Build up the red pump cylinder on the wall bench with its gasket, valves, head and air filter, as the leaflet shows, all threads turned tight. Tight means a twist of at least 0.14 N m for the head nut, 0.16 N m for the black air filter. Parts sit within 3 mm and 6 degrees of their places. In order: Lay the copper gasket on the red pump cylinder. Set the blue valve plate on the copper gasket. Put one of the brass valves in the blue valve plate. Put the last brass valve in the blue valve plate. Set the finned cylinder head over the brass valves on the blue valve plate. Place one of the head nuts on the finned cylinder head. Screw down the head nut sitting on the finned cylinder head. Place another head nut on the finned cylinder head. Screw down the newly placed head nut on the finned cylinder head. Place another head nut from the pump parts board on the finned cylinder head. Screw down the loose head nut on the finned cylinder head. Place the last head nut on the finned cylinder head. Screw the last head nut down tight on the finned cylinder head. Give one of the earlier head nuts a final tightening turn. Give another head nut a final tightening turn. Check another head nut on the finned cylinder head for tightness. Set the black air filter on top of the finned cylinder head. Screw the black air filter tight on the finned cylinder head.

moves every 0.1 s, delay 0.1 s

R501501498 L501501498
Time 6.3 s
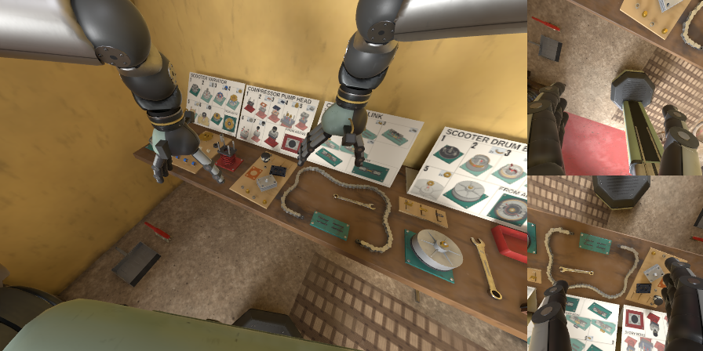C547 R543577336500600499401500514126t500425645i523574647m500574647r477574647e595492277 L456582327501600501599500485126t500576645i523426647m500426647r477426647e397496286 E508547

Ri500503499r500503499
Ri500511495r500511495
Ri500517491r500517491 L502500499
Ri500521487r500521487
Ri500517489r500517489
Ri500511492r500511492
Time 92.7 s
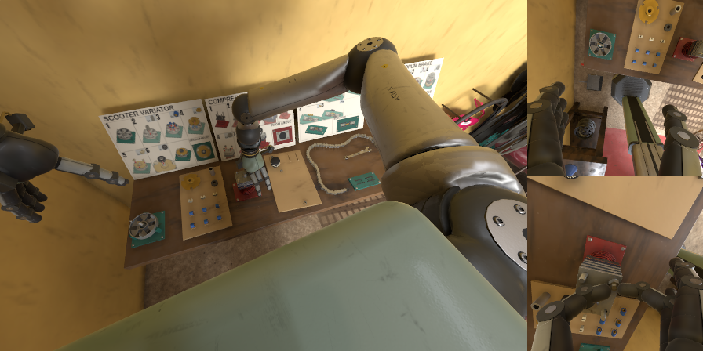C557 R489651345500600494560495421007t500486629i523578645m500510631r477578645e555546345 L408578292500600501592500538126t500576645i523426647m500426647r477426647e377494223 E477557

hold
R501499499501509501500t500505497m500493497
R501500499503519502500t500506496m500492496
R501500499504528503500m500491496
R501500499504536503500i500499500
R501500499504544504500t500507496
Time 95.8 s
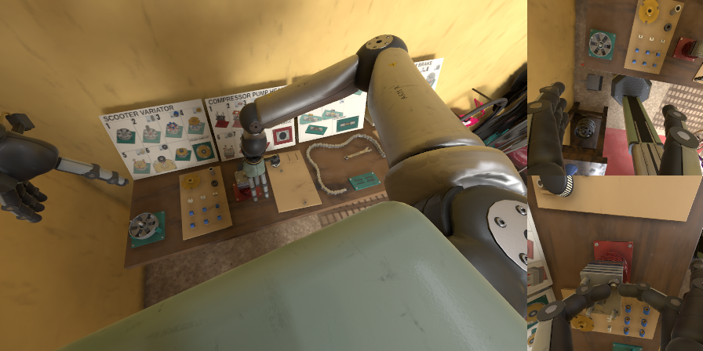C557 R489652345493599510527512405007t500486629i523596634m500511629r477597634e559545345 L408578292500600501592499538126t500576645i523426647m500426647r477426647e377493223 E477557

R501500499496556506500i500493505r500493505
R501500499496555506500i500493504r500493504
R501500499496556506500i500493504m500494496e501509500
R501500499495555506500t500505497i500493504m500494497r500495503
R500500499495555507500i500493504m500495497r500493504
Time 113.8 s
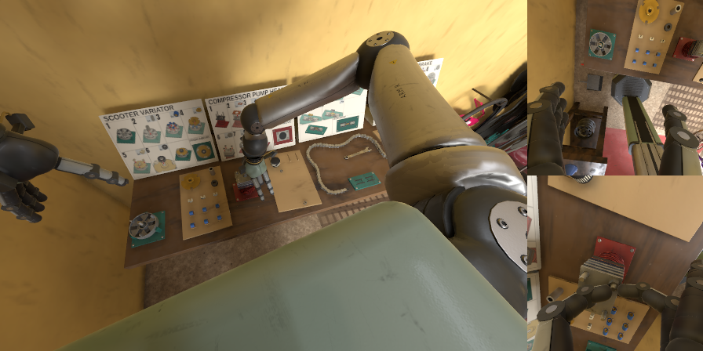C557 R489652345492599510555513418005t500487627i523596635m500510629r477596634e559543345 L408578292500600501592499538126t500576645i523426647m500426647r477426647e377494224 E477557

R500501500496555506500t500508496i500496503m500486492r500493505
R501501500496556506500t500509496i500494504m500484491r500494504
R501501500496557506500i500493504r500494504e503513500
R501501500496557507500t500508496i500494504m500486491r500495503
R502501499495556507500t500507497i500493504m500487492r500495503e504511499
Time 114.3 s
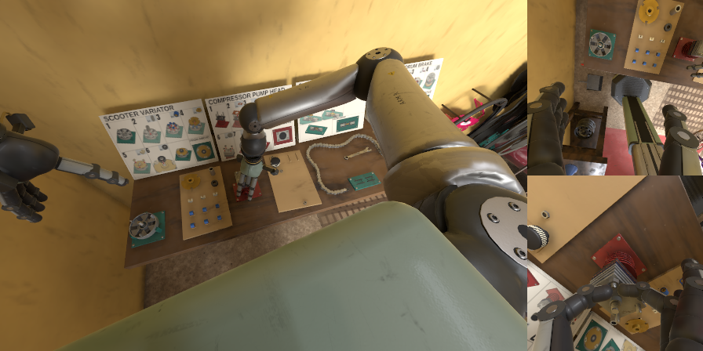C557 R488652346493599511458507409002t500488627i523589640m500508628r477587641e561550345 L408578292500600501592499538126t500576645i523426647m500426647r477426647e377494224 E477557

R502502498495556506500t500504499i500493504m500494498r500494503
R502502499495556506500t500501500i500493504m500500501r500494503
R501502499496549505500i500499501r500499501
R501502499498535504500t500501500i500504498m500499500r500503498e500505500
R501501498499510501500t500499500m500500499r500504498
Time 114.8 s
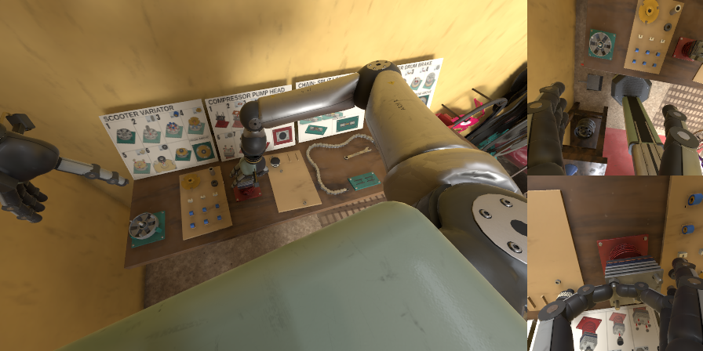C557 R488652346492599510402494482003t500488627i523582644m500509629r477582644e563556344 L408578292500600501592500538126t500576645i523426647m500426647r477426647e377494224 E477557

R501501498501477497500m500501500
R501501498504454495500t500498500
R501500498505445494500t500498500m500501500
R501500498504445494500t500495500m500504500e496488501
R501499499504445494500t500495501m500504500
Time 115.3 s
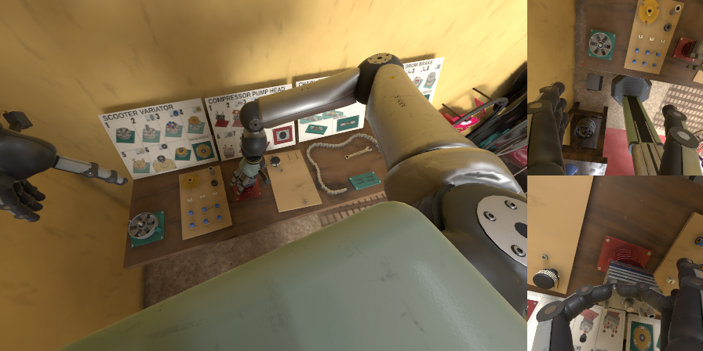C557 R489651345493599511430502429005t500487627i523586642m500510628r477585642e562553345 L408577292500600501592500538126t500576645i523426647m500426647r477426647e377493223 E477557

R501499499504445494500i500501499r500501499
R502500499504445494500t500499501i500509494m500503501r500509494
R501500499505444494500t500504501i500517488m500499502r500518487e494489501
R501500499505445494500t500506501m500497502 Le500500502
R501500500503455495500
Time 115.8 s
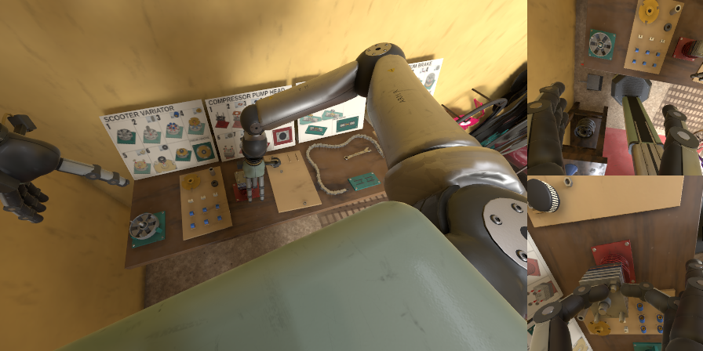C557 R489653345492599511536513408010t500485628i523599632m500513630r477600632e559547345 L408579292500600501592499538126t500576645i523426647m500426647r477426647e377494224 E477557

R502500499501478498500t500504500m500495500r500503497e499495500
R501499499500494500500t500505497i500499500m500491495r500500499
Rt500511491i500495504m500481486r500497503
R501500499500500500500t500517486i500494505m500473477r500495504
Ri500494505m500474479r500494505
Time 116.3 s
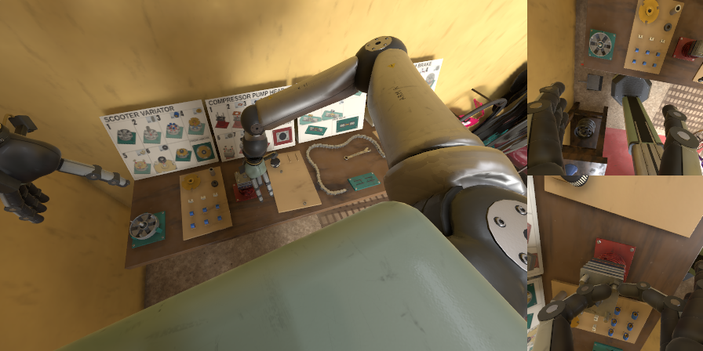C557 R489654346492599510554513417007t500486629i523599632m500511630r477598633e559545345 L408579292500600501592500538126t500576645i523426647m500426647r477426647e377494224 E477557

Rt500519487i500494505m500472479r500493505
R501499498500507501500i500493505r500493505
R501500498499520502500i500493504
R500500498498531503500t500519486i500493504m500472478r500495503
R500500498497535504500i500493504
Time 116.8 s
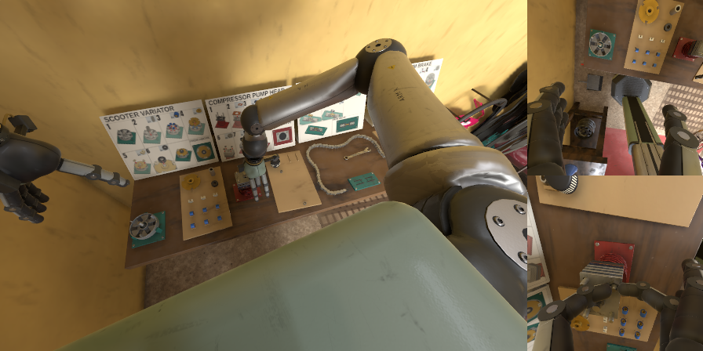C557 R489653345492599511537513408007t500487630i523589639m500511631r477590639e559546345 L408579292500600501592500538126t500576645i523426647m500426647r477426647e377494224 E477557

R500500498497535504500i500493504r500496502
R500500499497533504500i500493504r500496502
R500500499498530504500i500494503r500496502e501505500
R500500499498526503500i500495502r500496502
R500500499498522503500
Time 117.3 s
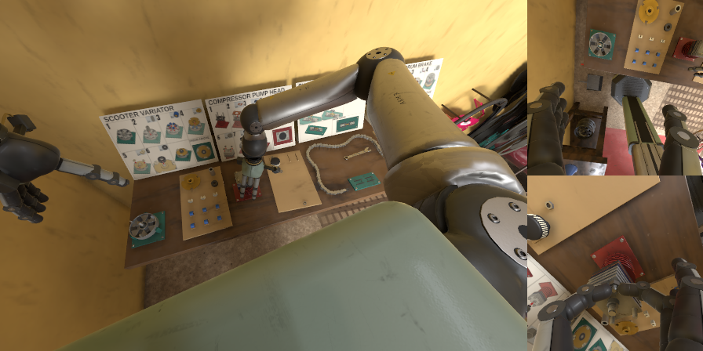C557 R489653345492599511476509403007t500487629i523580644m500511631r477583643e561550345 L408578292500600501592500538126t500576645i523426647m500426647r477426647e377494224 E477557

R500500499498520503500r500497501
R500500499499519502500
R500500499499517502500r500497501
R500500498499516502500
R500500499499516502500
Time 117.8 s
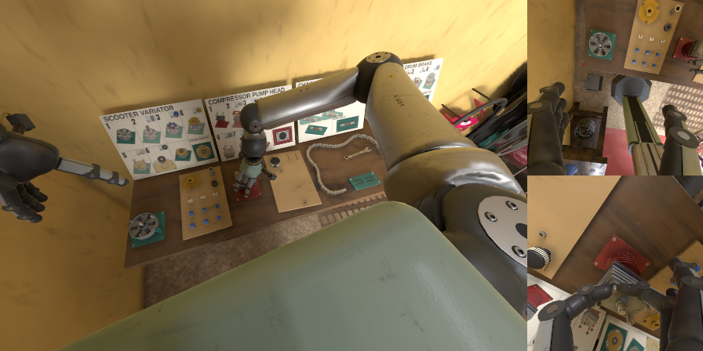C557 R489653345493599511441504419006t500487629i523577645m500511631r477579645e561552345 L408578292500600501592500538126t500576645i523426647m500426647r477426647e377494224 E477557

R500500499499516502500
R500500499499517502500
R499500499498516502500e499502500
R499500499498516503500
R499500499499517503500
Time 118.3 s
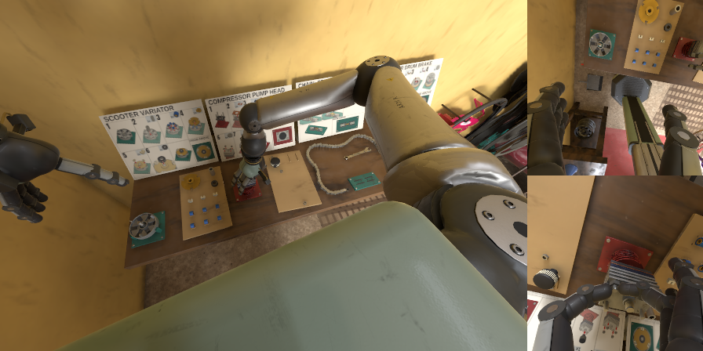C557 R489653346493599510421501438006t500487629i523577645m500511632r477578645e561554345 L408579292500600501592500538126t500576645i523426647m500426647r477426647e377494224 E477557

R499500499499517502500
R499500499499516502500
R499500499499517502500
R499500499499517503500
R499500499499516503500
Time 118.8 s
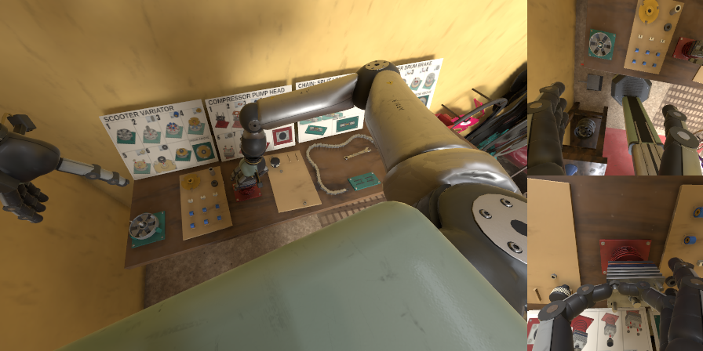C557 R489653346493599510406497466006t500487629i523577645m500511632r477578645e562556344 L408579292500600501592500538126t500576645i523426647m500426647r477426647e377494224 E477557

R499500499499516502500e498502500
R499500499499517502500
R499500499499514502500
hold
Rt500518487m500472476
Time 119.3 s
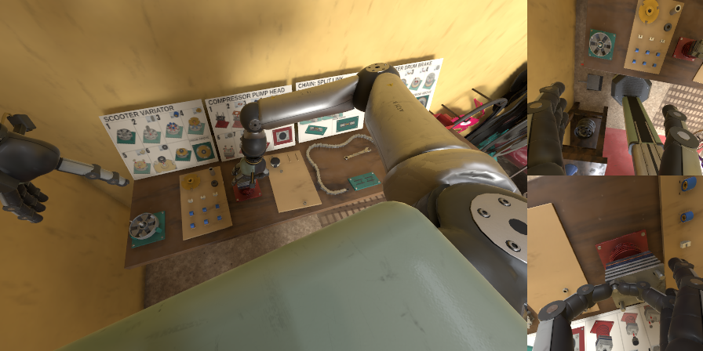C557 R489653346493599510400493493006t500487629i523577645m500511632r477579645e563557344 L408579292500600501592500538126t500576645i523426647m500426647r477426647e377494224 E477557

hold
hold
hold
R500499499500500500500
hold
hold
hold
R501499499
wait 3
Rt500514491m500477482
R500500499t500505497m500491495
R499500499t500499500m500500501
Rm500501500
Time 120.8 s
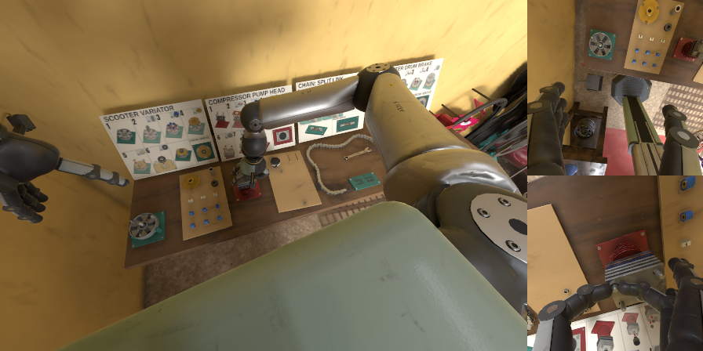C557 R489653346493599510400493494006t500487629i523577645m500511632r477579645e563557344 L408579292500600501592500538126t500576645i523426647m500426647r477426647e377494224 E477557

Rt500499500m500502500
Rt500499500
Rt500496500m500504500
Rt500493500i500508496m500506499r500508496
Rt500493500i500514493r500516491
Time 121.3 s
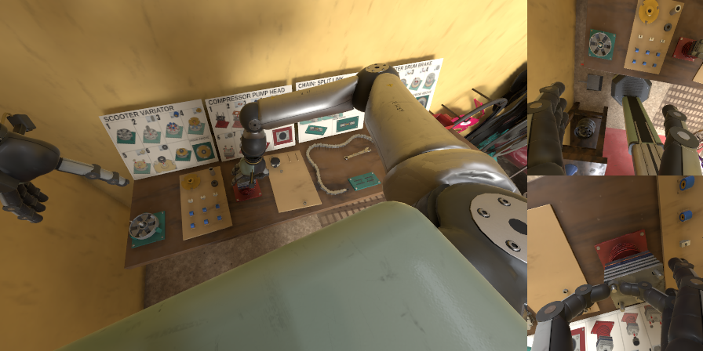C557 R488653346493599510400493494012t500484629i523577645m500514632r477579645e563557344 L408579292500600501592500538126t500576645i523426647m500426647r477426647e377494224 E477557

Rt500497500i500514492m500503499r500516490
Ri500513491r500515490
Rt500501500i500512491r500510493
Rr500507495
Rr500503497
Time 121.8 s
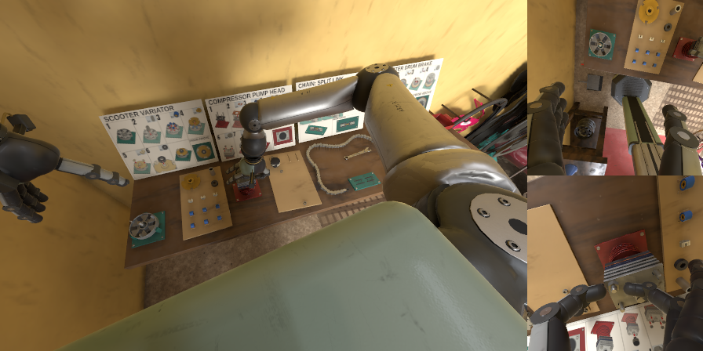C557 R488653346493599510400493494020t500480629i523597633m500518631r477600631e563557344 L408579292500600501592500538126t500576645i523426647m500426647r477426647e377494224 E477557

Ri500504497
Rr500502498
R501497499
R501489499r500503498e500490501
R503482498r500504496e500481501
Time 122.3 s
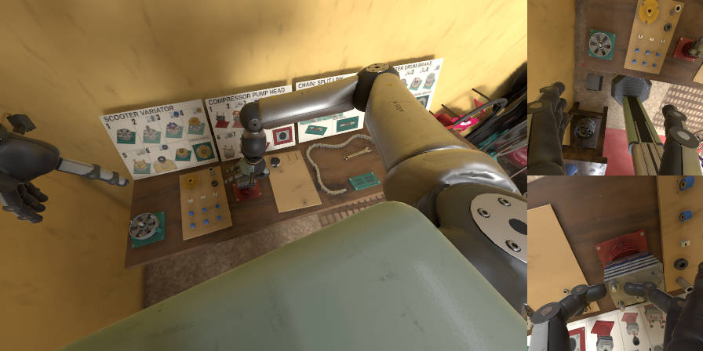C557 R488651345493599510400493494020t500480629i523603629m500518631r477600631e563555344 L408579292500600501592500538126t500576645i523426647m500426647r477426647e377494223 E477557

R509489497500498500500r500502498e506486500
R516500495499497500500e514494499
R525508493498495500500
R533509492498494500500
R542511489497493500500
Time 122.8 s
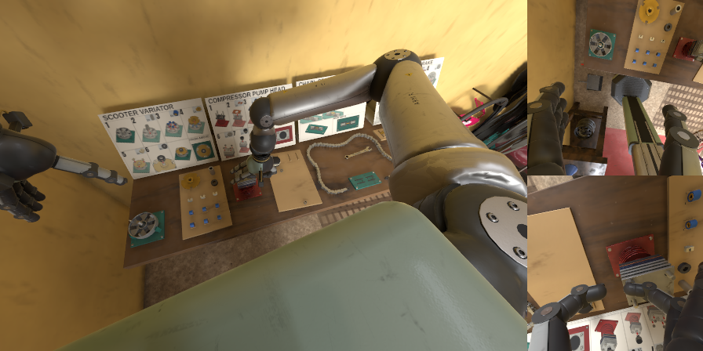C557 R497649343492599508401493488020t500480629i523603629m500518631r477603629e569550344 L408577292500600501592499538126t500576645i523426647m500426647r477426647e377493223 E477557

R549513486497493499500
R554514485498493499500
R557515484498493499500
R556516484497493499500
R550516486497493499500
